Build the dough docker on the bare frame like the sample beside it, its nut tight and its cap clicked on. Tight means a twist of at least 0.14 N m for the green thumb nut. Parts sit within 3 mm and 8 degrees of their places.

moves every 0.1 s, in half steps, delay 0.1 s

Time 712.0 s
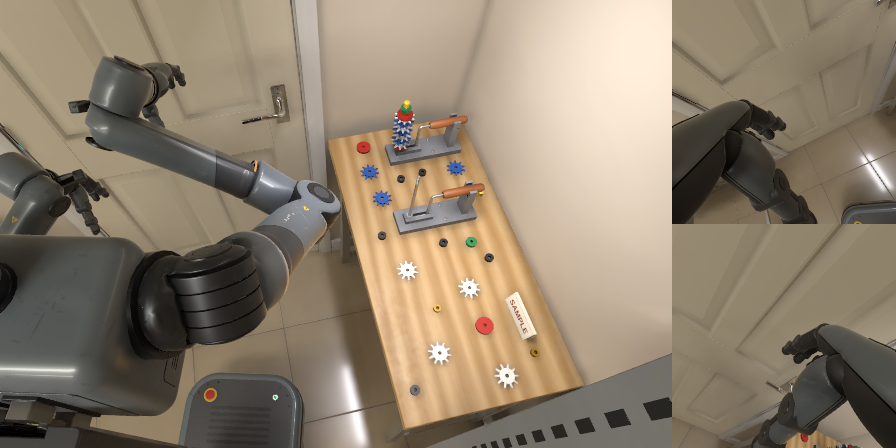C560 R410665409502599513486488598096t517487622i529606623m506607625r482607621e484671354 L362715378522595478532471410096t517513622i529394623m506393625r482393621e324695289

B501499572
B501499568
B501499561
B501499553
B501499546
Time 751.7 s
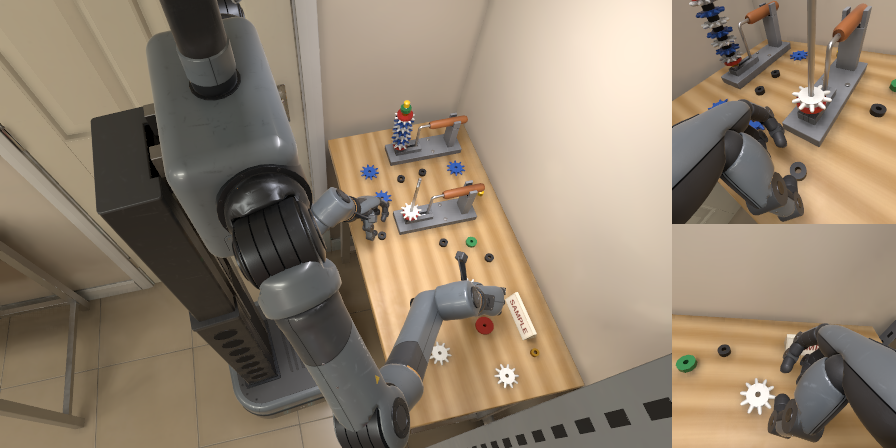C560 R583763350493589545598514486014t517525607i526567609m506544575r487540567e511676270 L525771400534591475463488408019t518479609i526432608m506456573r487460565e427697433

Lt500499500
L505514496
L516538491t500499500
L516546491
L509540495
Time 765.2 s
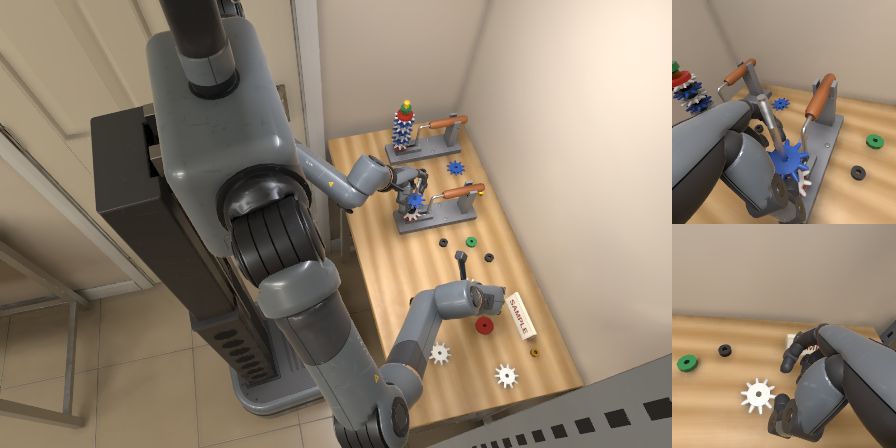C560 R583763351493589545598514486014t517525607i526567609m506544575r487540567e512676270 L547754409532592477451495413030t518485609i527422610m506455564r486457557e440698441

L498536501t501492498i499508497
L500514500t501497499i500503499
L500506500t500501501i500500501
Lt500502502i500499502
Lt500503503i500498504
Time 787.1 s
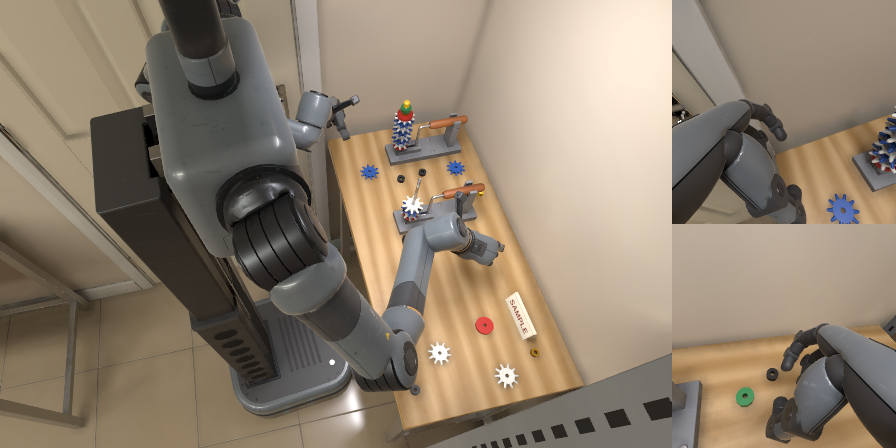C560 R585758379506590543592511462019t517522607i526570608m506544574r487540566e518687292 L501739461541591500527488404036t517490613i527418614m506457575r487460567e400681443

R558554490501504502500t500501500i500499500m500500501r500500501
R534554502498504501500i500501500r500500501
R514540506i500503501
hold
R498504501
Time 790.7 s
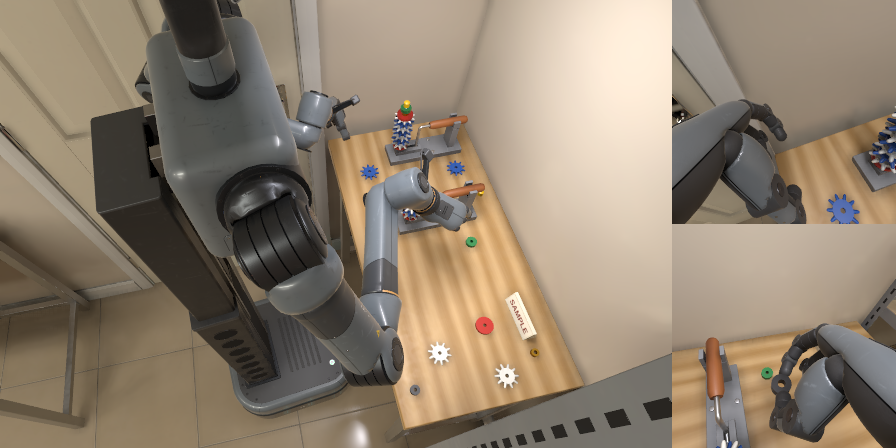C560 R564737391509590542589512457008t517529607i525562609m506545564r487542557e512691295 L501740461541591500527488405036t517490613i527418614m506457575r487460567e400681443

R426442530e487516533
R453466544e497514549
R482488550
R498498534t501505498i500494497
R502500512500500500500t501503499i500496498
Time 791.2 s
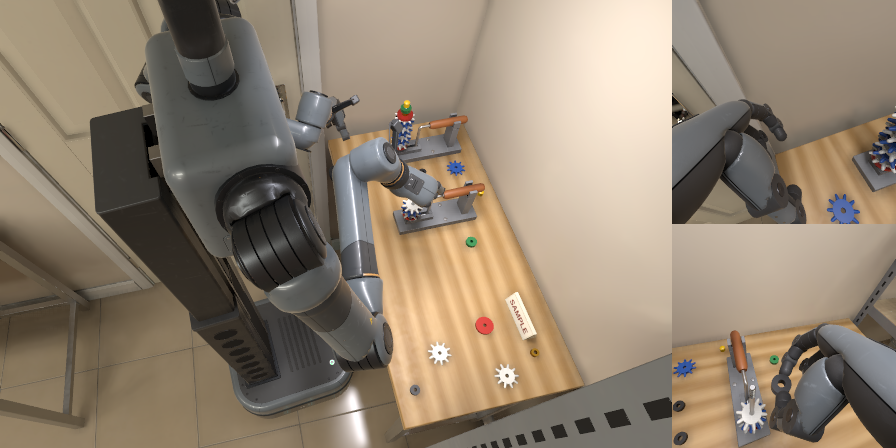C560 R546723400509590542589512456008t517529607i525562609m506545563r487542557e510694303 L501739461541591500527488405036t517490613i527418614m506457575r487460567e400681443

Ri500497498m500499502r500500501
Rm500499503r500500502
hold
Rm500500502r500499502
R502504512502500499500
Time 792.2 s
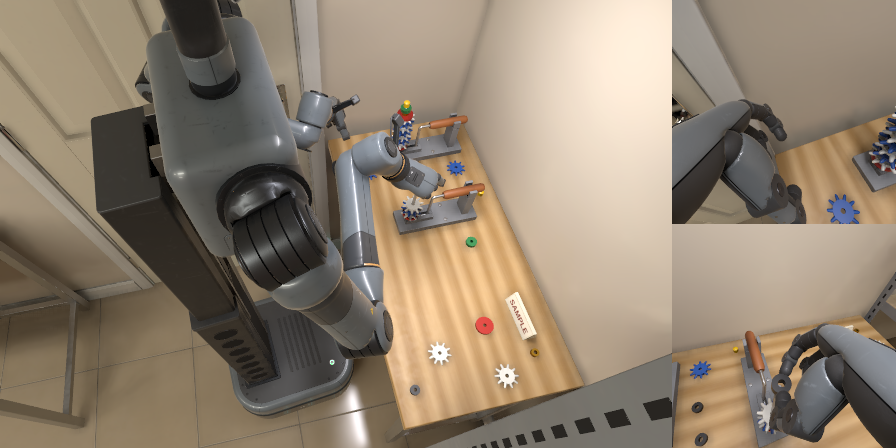C560 R548726406509588546589514456008t517529607i525562609m506544567r487541560e510695307 L501740461541591500527488405036t517490613i527418614m506457575r487460567e400681443

R500510500
R500514500
R500524500
R500540500e499498498
R499558503e497500499
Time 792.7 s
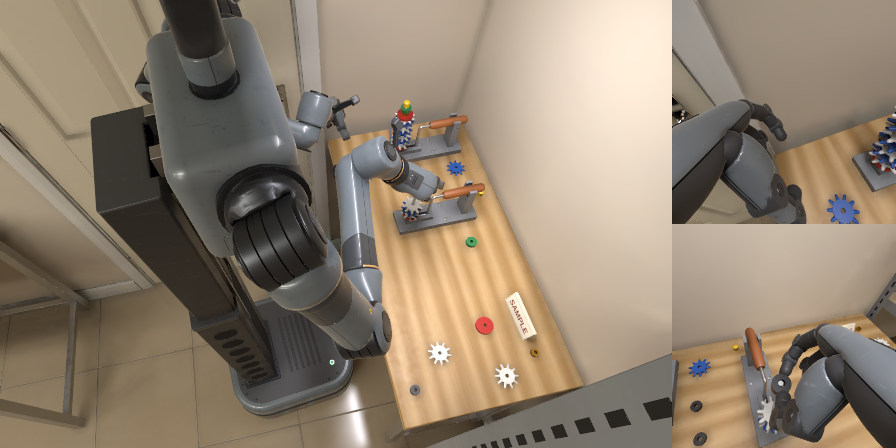C560 R548730407509588546589514456008t517529607i525562609m506544567r487541560e509695307 L501740461541591500527488405036t517490613i527418614m506457575r487460567e400681443

R499572503e494502502
R499582503e491504505
R501584502e492504509
R498570501t501504499i500495498m500500499r500501499e492504509
R500542500i500494498m500500498e495502506
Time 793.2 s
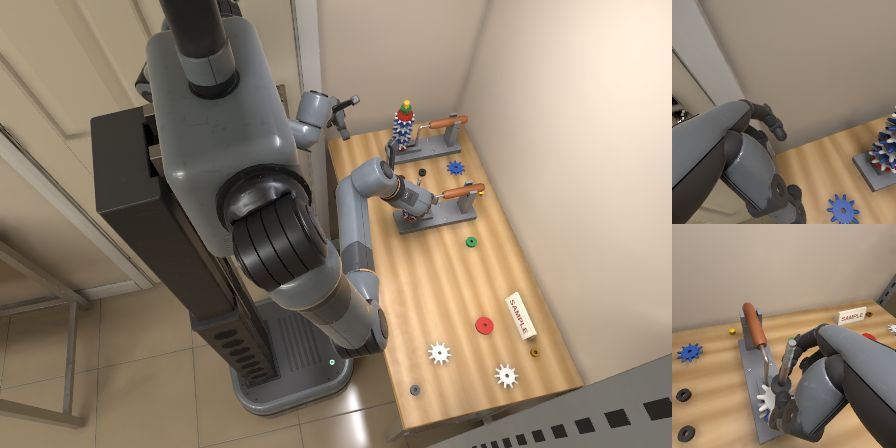C560 R548750407509588546589514456008t517528607i525562609m506544567r487541560e508696308 L501740461541591500527488405036t517490613i527418614m506457575r487460567e400681443

R500522500t500502500i500497499m500500499e497502505
R500510500t500500499i500501500m500500501r500499501e499502503
Rt500499500e501500502
R500500500t500498500i500502500
R500500500t500497500i500502499
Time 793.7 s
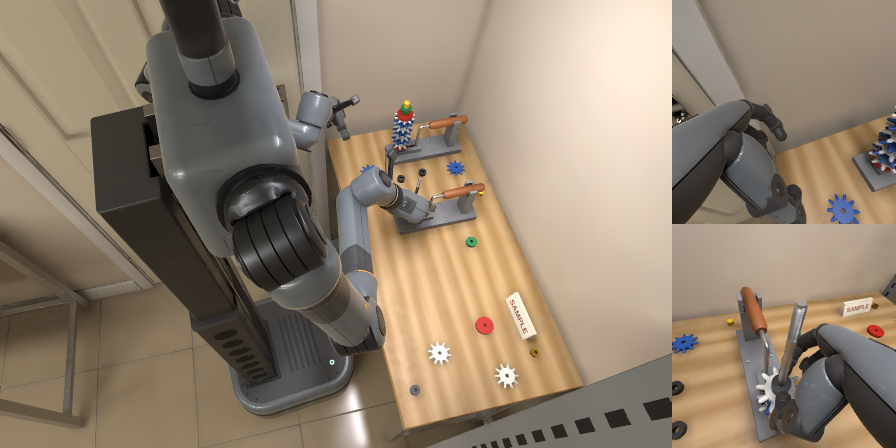C560 R548756407509588546589514456009t517528607i525563609m506544567r487541560e507696309 L501740461541591500527488405036t517490613i527418614m506457575r487460567e400681443

Rt500497500i500503499
Rt500497500i500505500m500500503r500500502
R499500498m500499505r500499504 Lt500498499i500501499
R496492482m500500506r500499505 L511510494502502499500t500497500i500503500
R492484461r500500504 L523526486502508499500t500499499i500501499
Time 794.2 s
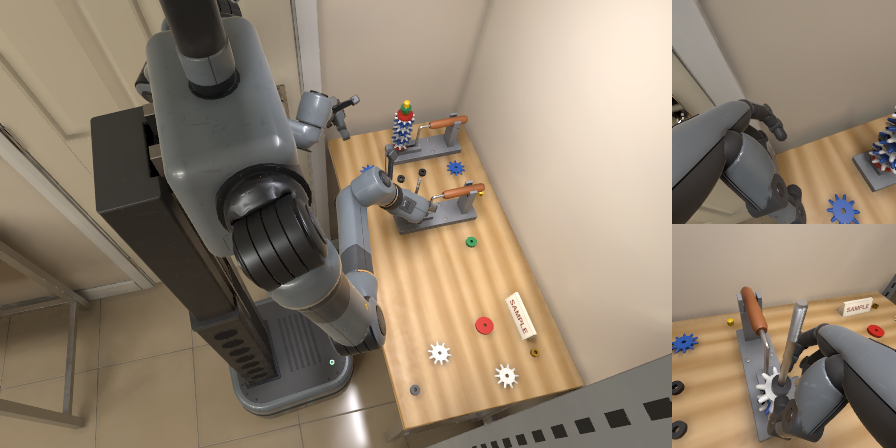C560 R548756407509588546589514456016t517524608i526568609m506544570r487541562e507696309 L501740461541591500527488405036t517489613i527418614m506457575r487460567e400681443

R496480440498498501500m500500503r500500503 L535550478502514499500i500500499
R503478424496496501500e504482425 L545574475504520499500e539524511
R513478416496492499500m500500501e511472417 L545588475506524498500e544524513
R523478413496490499500e510464413 L544594480504524499500e545522511
R529476413494490502500e509456415 L535584485502522499500e542520506
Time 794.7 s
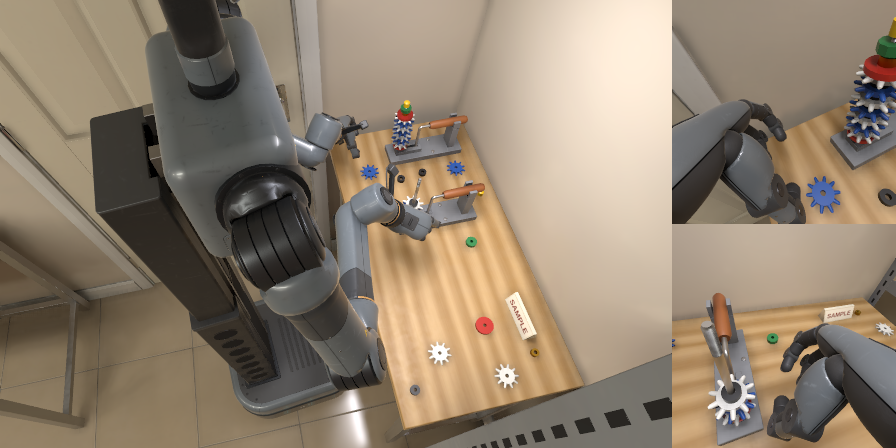C560 R547751393508589545590513458016t517523608i526569609m506544574r487540566e507692292 L510753456542591498515491402034t517488612i527419613m506457575r487460567e409687445

R529478411494490502500e510448417 L524568490501516497500e533514504
R528478409494488500500e508442420 L513542496501510497500
R527478412494488500500e506436425 L504516499
R524480423496492501500e503440436
R519484435496494501500
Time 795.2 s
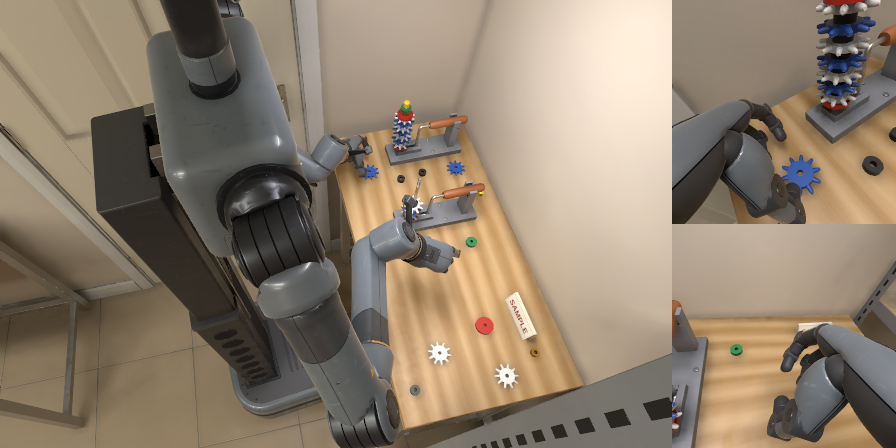C560 R555744366503591540594511468016t517523608i526569609m506544575r487540566e509678270 L517770453542590494500493400034t517488612i527419613m506457575r487460567e417690446

R511490461 L500500500
R504496486498498501500
hold
hold
hold
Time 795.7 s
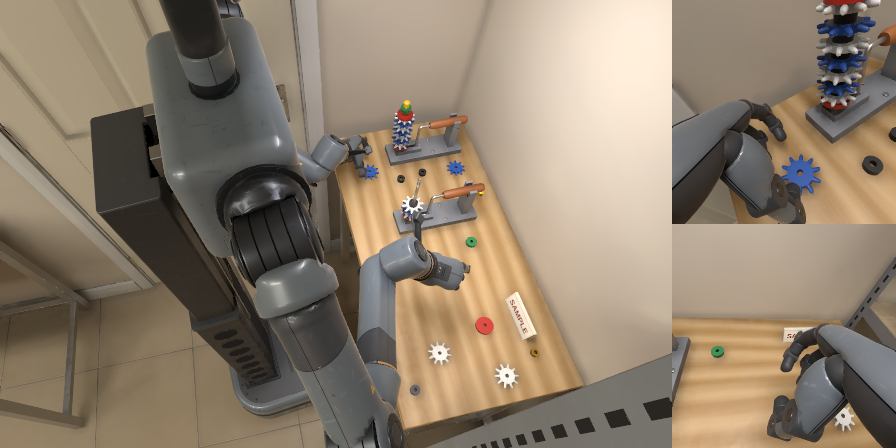C560 R558742357501592539595512471016t517523608i526569609m506544575r487540566e509670263 L517770453542590494500493400034t517488612i527419613m506457575r487460567e417690446

hold
L511524496
L521548493
L517550495
L508538498
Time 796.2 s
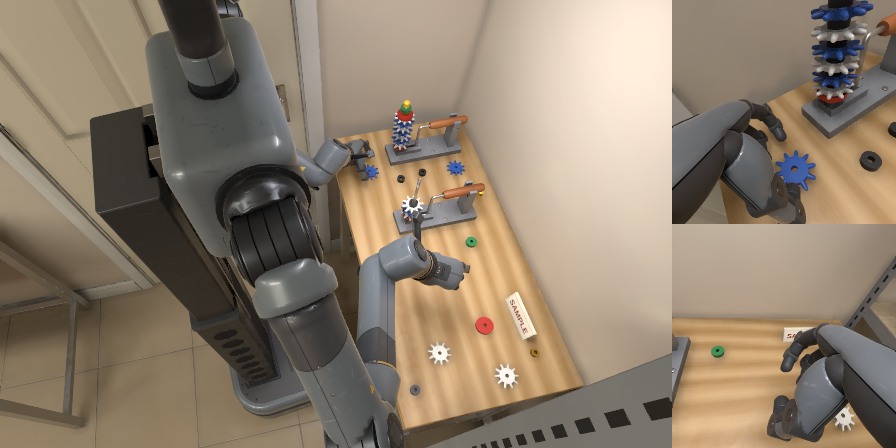C560 R557742357501592539595511471016t517523608i526569609m506544575r487540566e509670263 L519774453542590494500493400034t517488612i527419613m506457575r487460567e420693444

L502526499
L500518500t500497496i500503496
L500512500t500495496i499505496
L500512500t500495497i500505497
L501506502t500496499i500505500
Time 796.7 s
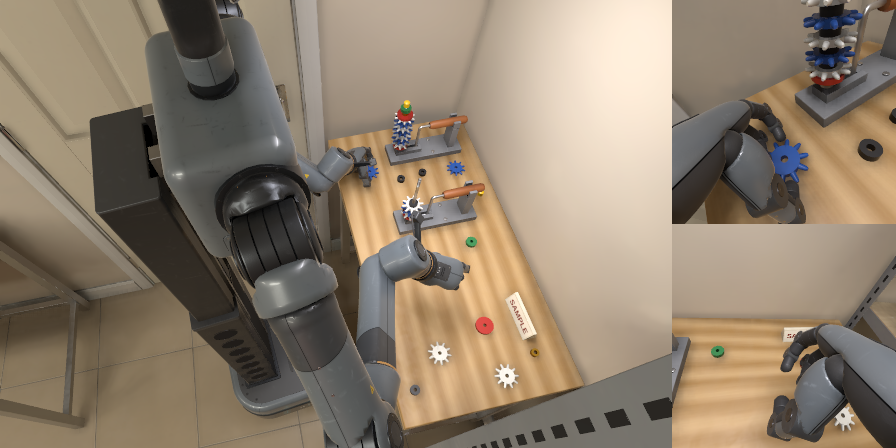C560 R557742357501592539595511471016t517523608i526569609m506544575r487540566e509670263 L521782452542590494500493400030t518485608i527422609m506457575r487460567e424694442

L501504502t500499500i500503500
L501500502t500496500i500505499m500500498r500500498
L501494502t500495500i499506499m500500497r500500497
L501488502m500500497
L500482500t501494498i500506498m500500497r500500497
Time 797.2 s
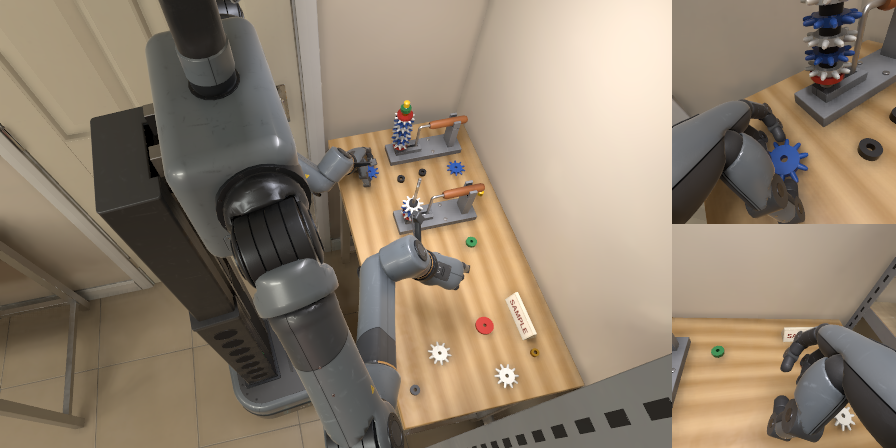C560 R558742357501592539595512471016t517523608i526569609m506544575r487540566e509670263 L521782452542590494500493400029t517485609i527422609m506457573r487460565e424694442

Lm500500497r500500497e497496509
hold
L500498500m500500497r500500497
hold
L500496500t501494499i499509498m500500497r500499497
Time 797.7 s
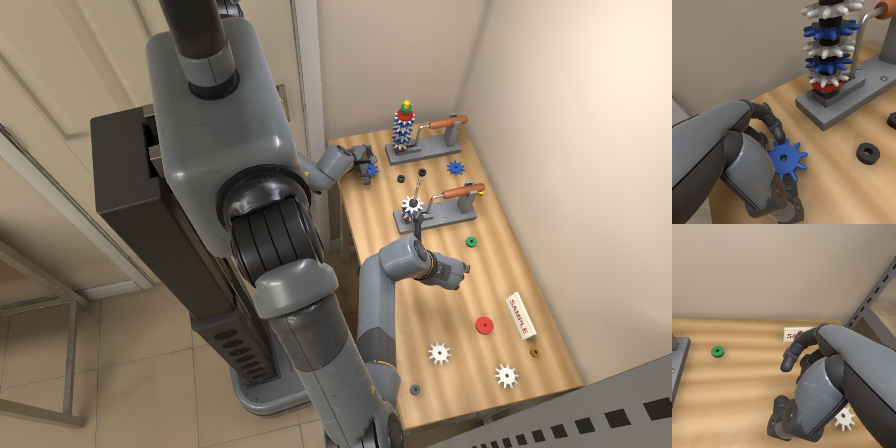C560 R558742357501592539595511471016t517523608i526569609m506544575r487540566e509670263 L521779452542590494500493400029t517484608i527421609m506456569r487460561e423694444

L501480496500502500500t501492498i499511497m500500497
L501458491500506500500r500499498
L502434480500512500500t502491498i499511497m500499498r500499498
L505416469500516500500r500499499e472482517
L509410462500520500500e477480520
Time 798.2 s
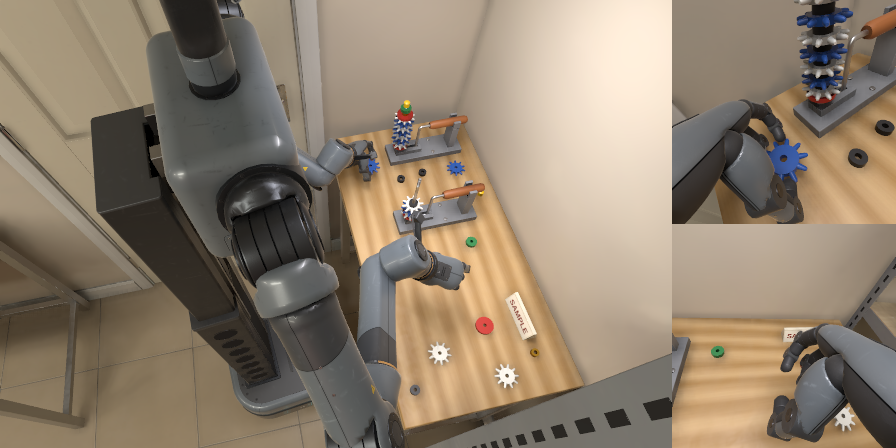C560 R558742357501592539595512471016t517523608i526569609m506544575r487540566e509670263 L521773451542591492497493400029t516484608i527422609m506456565r487458557e419692445

L510412457500522500500e483482518
L511412455500522500500e486486517
L513414454500520500500e494492514
L515416453500520500500e502496512
L518418452500520500500e511500509
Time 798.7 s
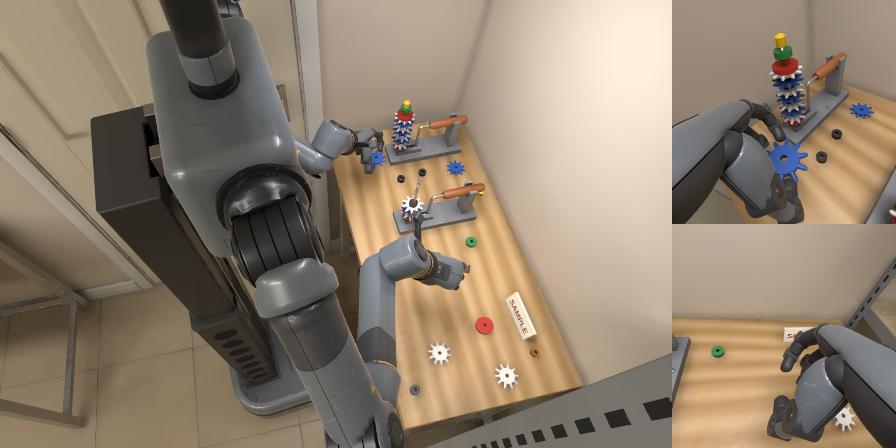C560 R558742357501592539595512471016t517523608i526569609m506544575r487540566e509670263 L523746438539591484476493403029t517484608i527422609m506455564r486458557e415688450

L525422446500522500500e523508505
L532428442500522500500e536516501
L543438438500520500500e553524496
L552454439500520500500e566528490
L551474448500516500500e561524487
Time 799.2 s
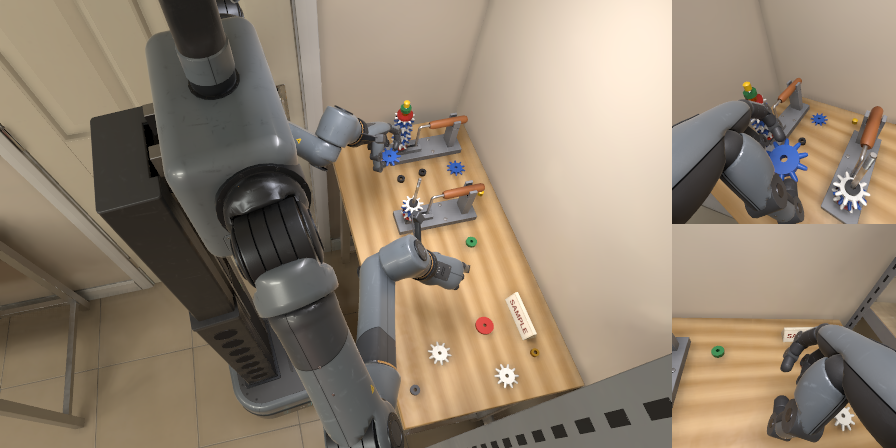C560 R557742357501592539595511471016t517523608i526569609m506544575r487540566e509670263 L529727424536591477460493409029t517484608i527422609m506455564r486458557e423691450

L539492463500510500500e546516487
L521498481
hold
L498500501
hold
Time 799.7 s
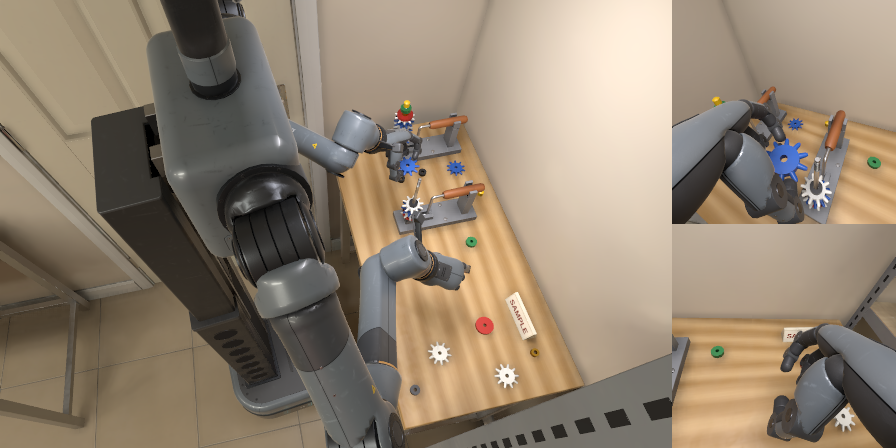C560 R558742357501592539595512471016t517523608i526569609m506544575r487540566e509670263 L539723414533591474451493413029t517484608i527422609m506455564r486458557e433695448

hold
hold
L503502501
hold
hold
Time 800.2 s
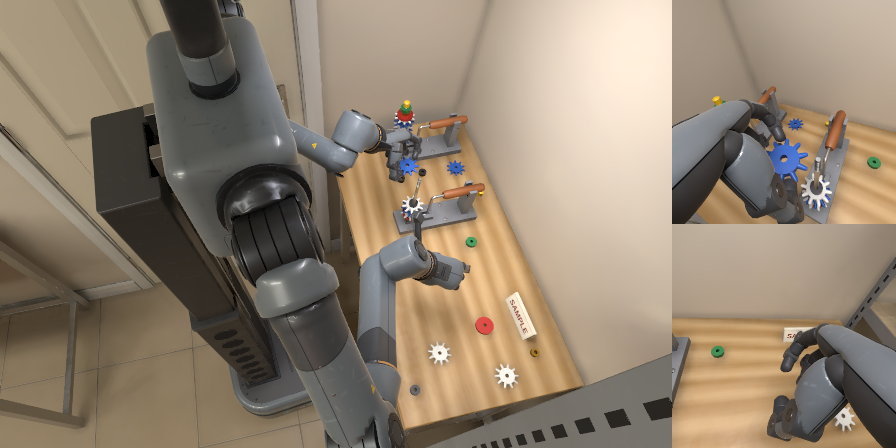C560 R558742357501592539595512471016t517523608i526569609m506544575r487540566e509670263 L539723414533591474451493413029t517484608i527422609m506455564r486458557e433695448

Lt503491498
hold
hold
L530506474501500502500t502490498i499512497
L554510452503500503500
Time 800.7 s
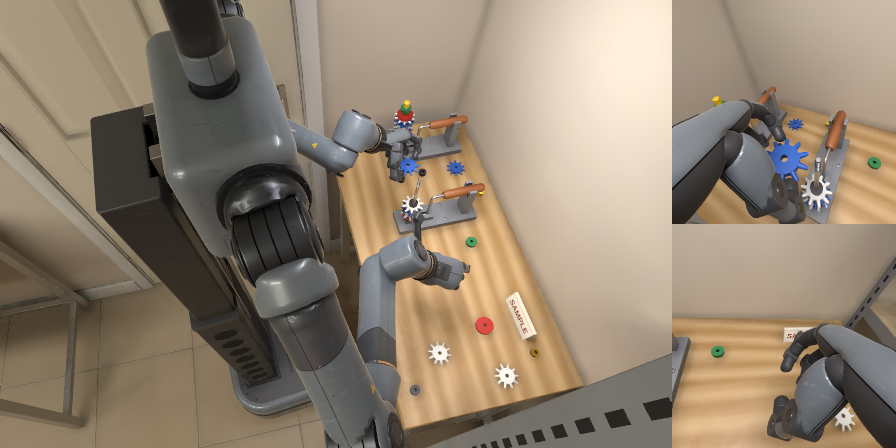C560 R558742357501592539595511471016t517523608i526569609m506544575r487540566e509670263 L540723414533591474451493413030t518485609i527422609m506455564r486458557e433695448

L543508463
L517508486
L499506498
L494506502
L497506503
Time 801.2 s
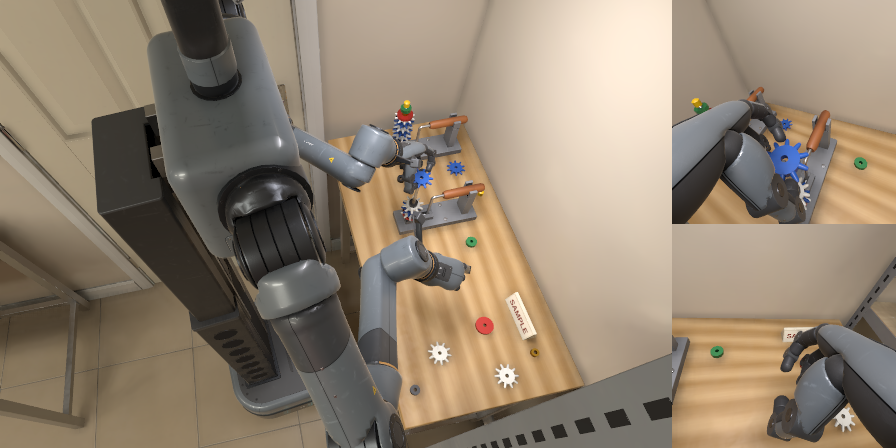C560 R558742357501592539595512471016t517523608i526569609m506544575r487540566e509670263 L547725407532592475451494413030t518485609i527422610m506455564r486458557e443698442

L501508502
L502512499
L502518499e499498509
L498530501
L499544503
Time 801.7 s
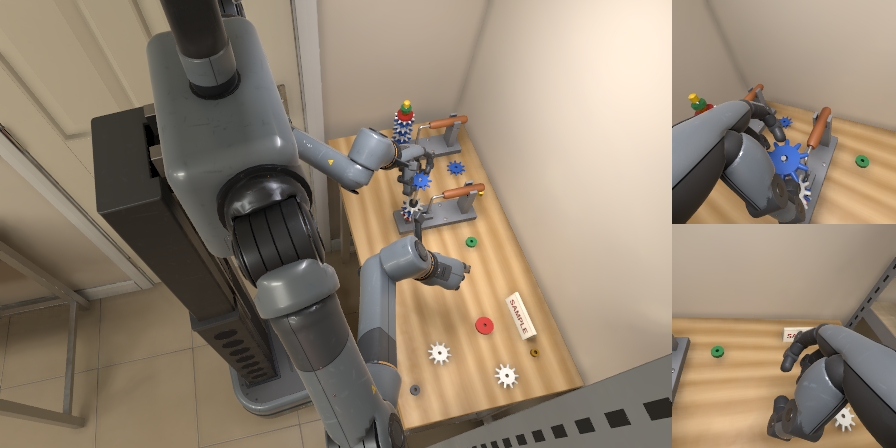C560 R558742357501592539595512471016t517523608i526569609m506544575r487540566e509670263 L547729407532591475451494413030t518485609i527422610m506455564r486458557e442698443

L499560503
L499570503
L500574500e497500503
L500572500e503500503
L499552503
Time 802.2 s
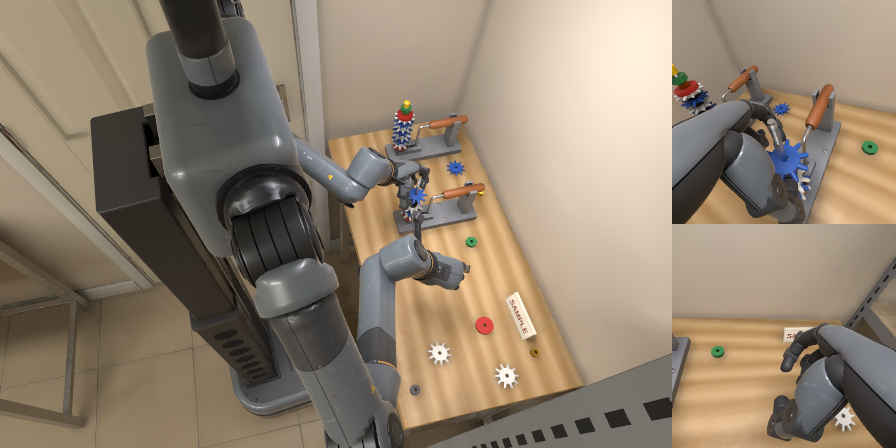C560 R558742357501592539595511471016t517523608i526569609m506544575r487540566e509670263 L547745408532592475451494413030t518485609i527422610m506455564r486458557e441698443

L498530501t501492498i499509497
L500516500t501497499i500503499
Lt500501501i500500501
L500502500t500502502i500499502
Lt500502503i500498504
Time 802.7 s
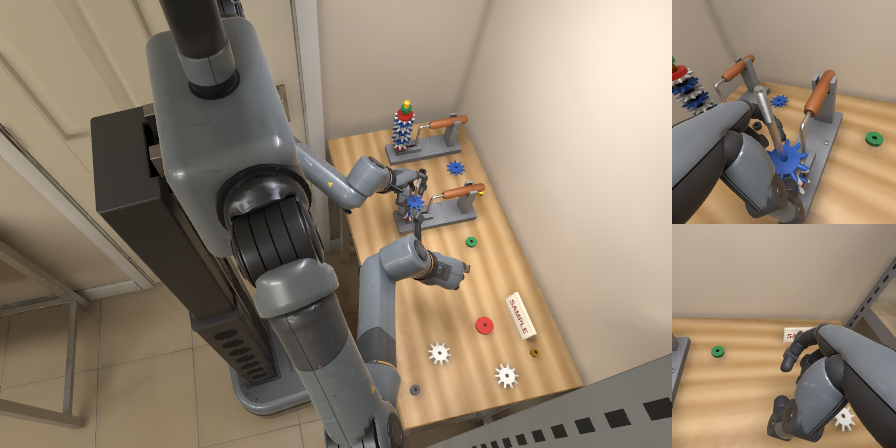C560 R558742357501592539595511471016t517523608i526569609m506544575r487540566e509670263 L547753408532591475451494413030t517485609i527422610m506455564r486458557e441698442

Lt500502504i500497504
Lt500502503m500500502r500501502
Lm500501505r500501505
Lt500502500i500499500m500501507r500502506
L500498500m500501507r500501506
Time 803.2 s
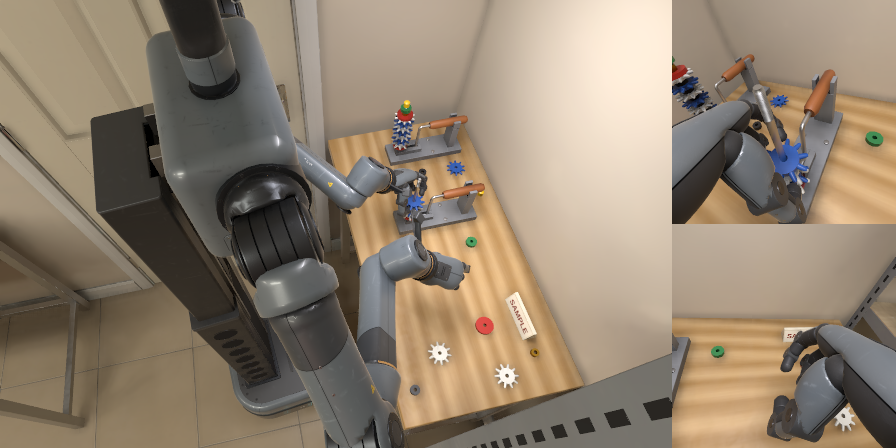C560 R558742357501592539595511471016t517523608i526569609m506544575r487540566e509670263 L547754408532591475451494413035t517488613i527419614m506456566r487458559e441698442

Lm500500505r500501505
Lm500500504
Lr500500502
hold
hold
L483482512
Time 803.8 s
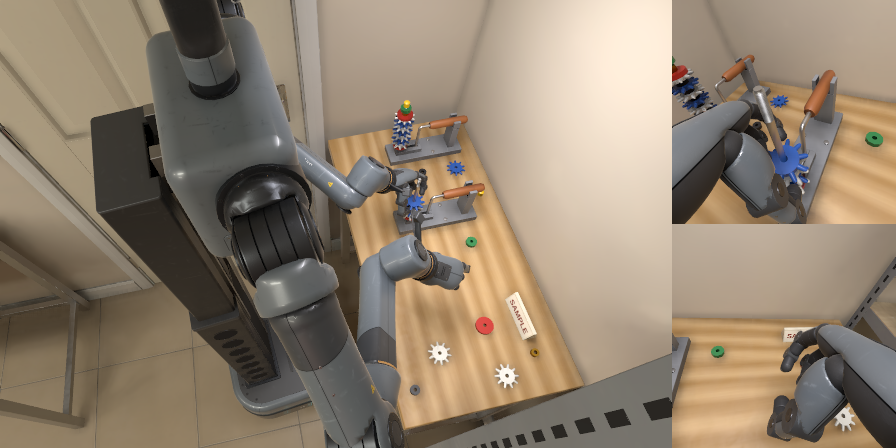C560 R558742357501592539595511471016t517523608i526569609m506544575r487540566e509670263 L547753408532591475451494413036t517490613i527418614m506457575r487460566e441698442

L466470525t500497496i500503496
L451482537500490500500t500491495i499508495
L442502541497480499500t500493498i500501500e447486511
L440518550497474499500t500497500i500502500m500500499r500500499
L449528556498470501500t500501499i500500498m500499500r500500501
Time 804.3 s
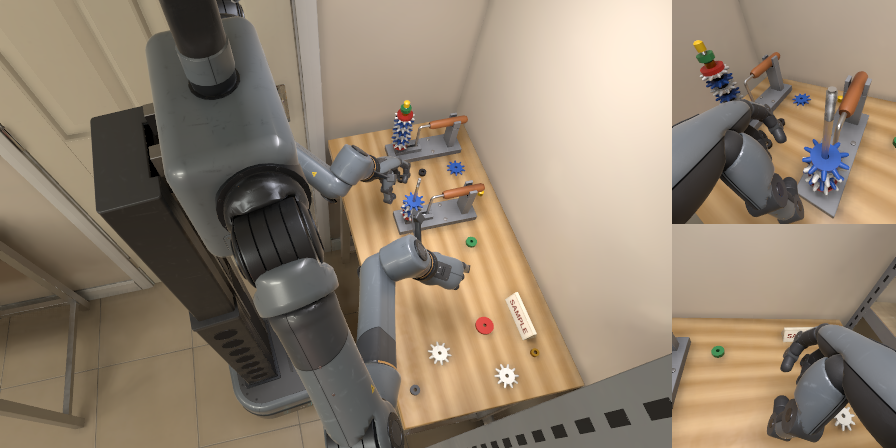C560 R557742357501592539595511471016t517523608i526569609m506544575r487540566e509670263 L535750417535591478460493409027t517483609i527422612m506457575r487460566e431695446

L463536562496466501500t500500498i499506497
L479540567498466501500t500499498i500503498r500500501e487498493
L500542567498468501500t500495499i499505499e511506494
L521542567498466501500i500504500e529514487
L538544559496466501500t500497500i500501500e548520481
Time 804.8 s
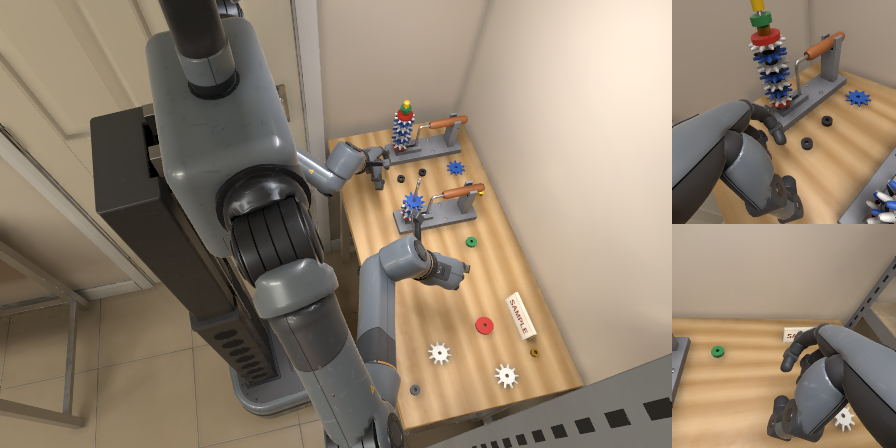C560 R557742357501592539595511471016t517523608i526569609m506544575r487540566e509670263 L530761435540591487489490401022t517480607i526428609m506456575r487460567e425694444

L545542551496468501500t501498499i500503499m500500499r500500499e560520479
L543538537498474501500t500501500i500501500m500501500e559516481
L534532523500482500500t500501500i500502500
L518518511500490500500t500496500i500505499m500500498r500500498
L506504505t500499500i500499500m500499500r500500501
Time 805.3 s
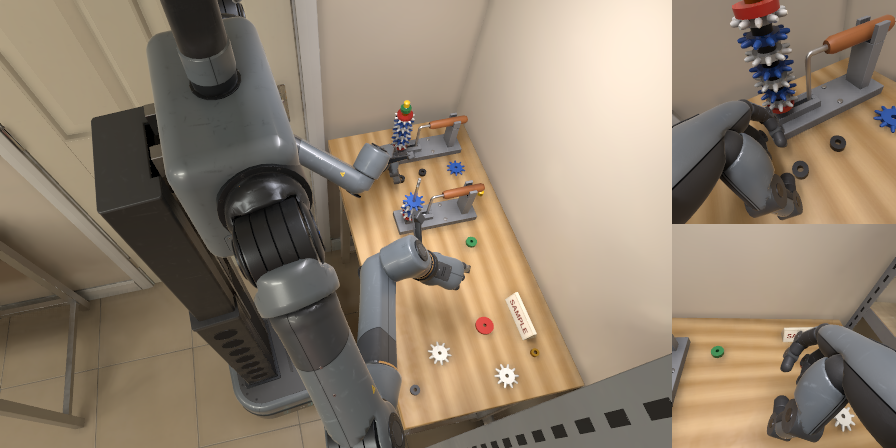C560 R558742357501592539595512471016t517523608i526569609m506544575r487540566e509670263 L540771446542591494513488402019t517479607i526431609m506457575r487460566e439698439

Lm500500501r500500501
hold
L502504499
L512526498
L520546498
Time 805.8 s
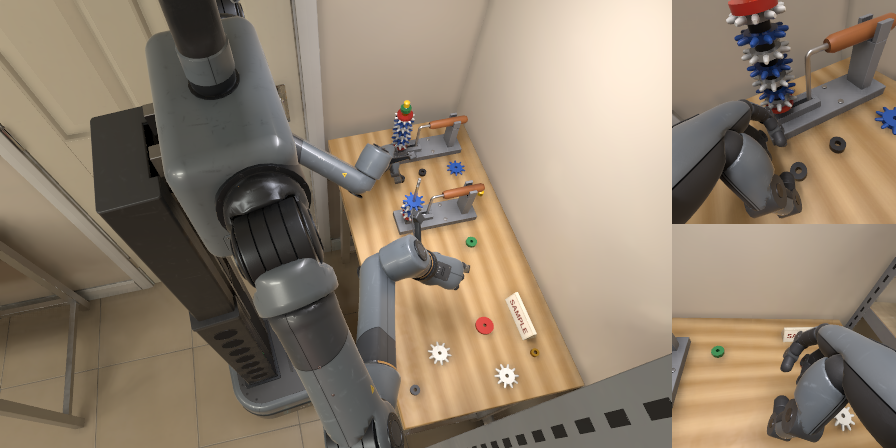C560 R557742357501592539595511471016t517523608i526569609m506544575r487540566e509670263 L541772446542591495513488402018t517478607i526430609m506456575r487460567e440699439

L516546497
L504534501
L498522501
L500512500t500498500i500502500
L500506500t500496500i500504500
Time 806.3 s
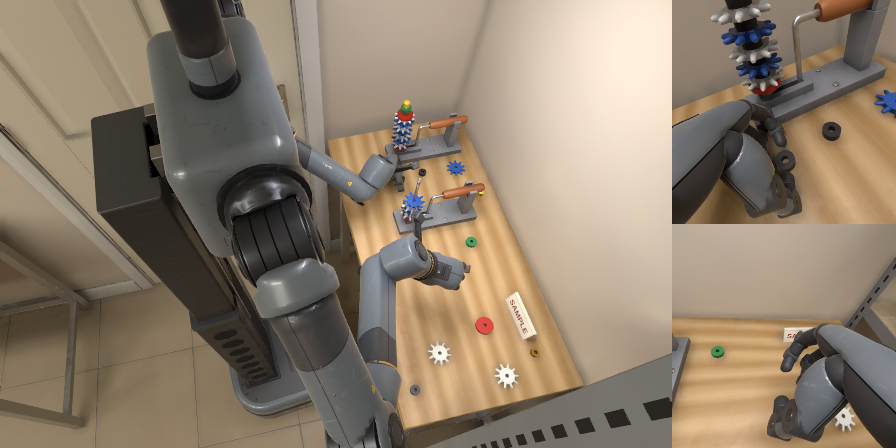C560 R558742357501592539595511471016t517523608i526569609m506544575r487540566e509670263 L544782446542591495513488402018t517478607i526430609m506456575r487460567e447699436

Li500504500
Lt500497500i500504500
L500502500t500498500i500504500
L498502501t500498500i500504500
Lt500498501i500504501
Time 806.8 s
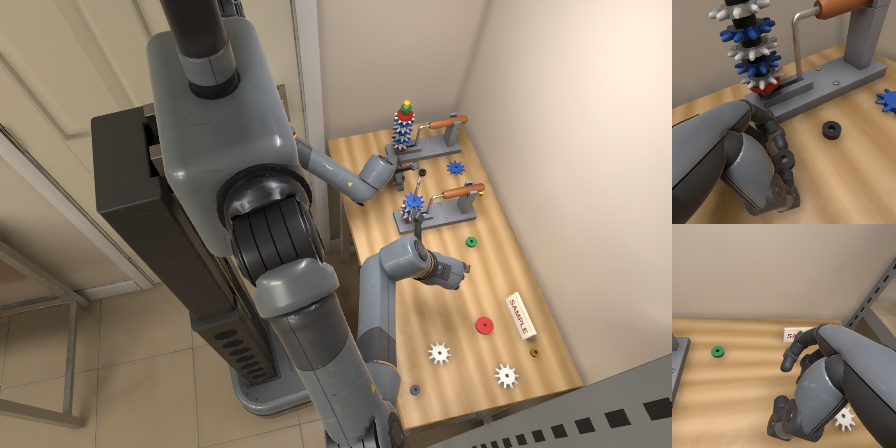C560 R558742357501592539595511471016t517523608i526569609m506544575r487540566e509670263 L544782446542591495513488402010t518473607i526436608m506456575r487460567e447700436

L500500500i500502501
L500488500t500500499i500501499m500500499r500500499
L499474496t500497498i500503498m500500497r500500497
L488454487500504500500e470496512
L478438476500510500500i500502500m500500497r500500497e455494516
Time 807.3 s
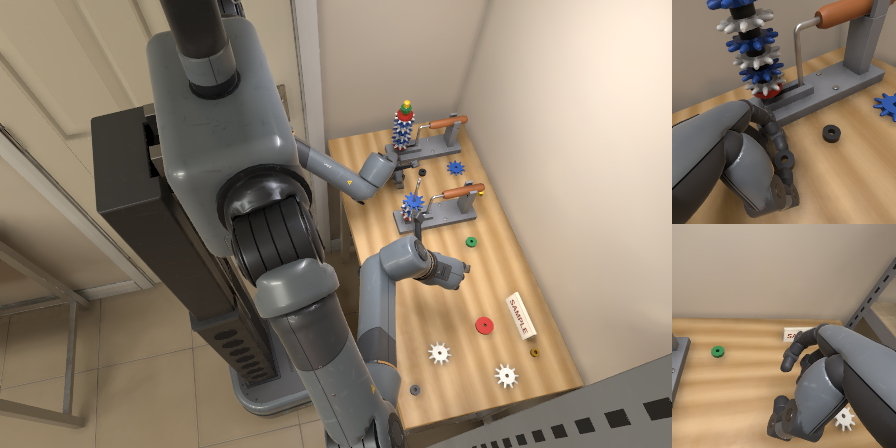C560 R558742357501592539595512471016t517523608i526569609m506544575r487540566e509670263 L543778445542591495513488402008t517472607i525438608m506456573r487460565e446699436

L481424466499514498500m500500497r500500497e454494513
L492412461499518498500i500503499m500500497r500500497e462492512
L501406458500522500500t501497499i500504498m500500497r500500497e475492512
L507404456501522502500i500505497m500500497r500500497e485494511
L503408455501522502500t501496499m500500497e488496510
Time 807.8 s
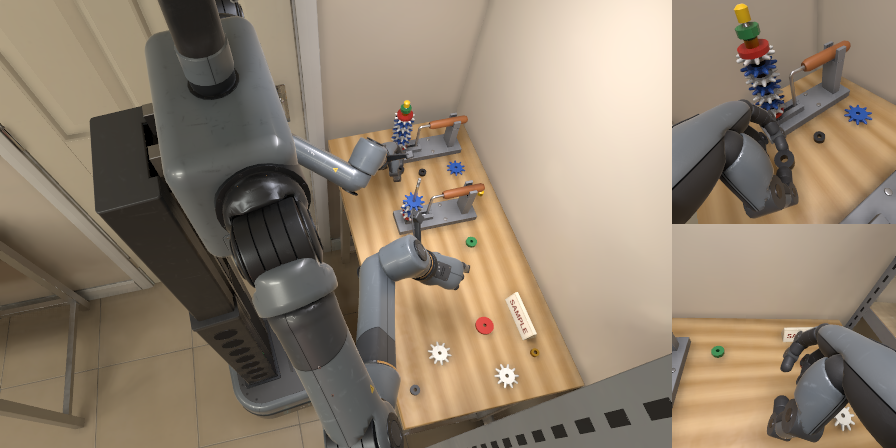C560 R557742357501592539595511471016t517523608i526569609m506544575r487540566e509670263 L540755435541591488497488401008t517471607i525438609m506456569r487460560e435698440

L498408454500522500500t501495499i500506498m500500497r500499498e488496508
L489408453500522500500m500500497r500499498e488496508
L484410450500522500500e494496506
L490418442500522500500i500506497m500499498r500499499e504502501
L501432437500520500500e520506491
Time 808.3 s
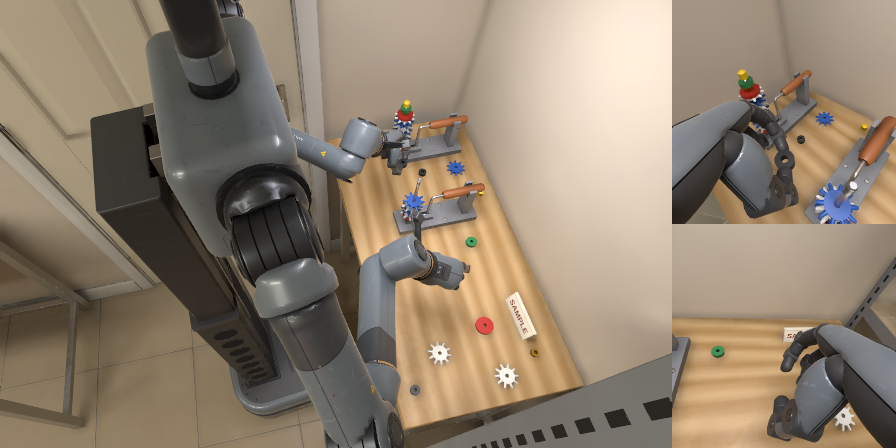C560 R557742357501592539595511471016t517523608i526569609m506544575r487540566e509670263 L538730422537591480476488404008t517471607i525438609m506456564r487459557e432696443

L520458445500516500500e534510487
L532484461500510500500r500499499e540508487
L523498480t501496499i500505498
L508500493498502501500t501498500i500503499m500500501r500500501
Lm500500502r500501502
